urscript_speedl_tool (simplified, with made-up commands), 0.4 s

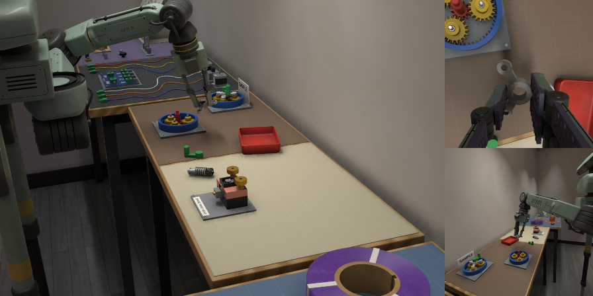R -74 472 1454, 20 96 18, 97 -22 13, 24. Base. Camera 592, -2 39 92, 100 4 0

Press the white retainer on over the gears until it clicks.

speedl(in_tool([0.199, -0.121, 0.037, 0.47, -0.28, -0.28]), a=5)
rq_move(228)
set_base([0.000, 0.000, 0.000])
